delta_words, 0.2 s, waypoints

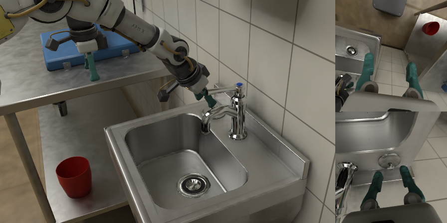R 65 466 802, 41 87 28, -57 0 82, 38. L -233 370 826, 0 100 0, -36 0 93, 72. Camera 1457, -4 53 85, 100 8 0

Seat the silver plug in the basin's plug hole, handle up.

R right 7 down 8 away 4 tipaway 0 L left 1 tipaway 0
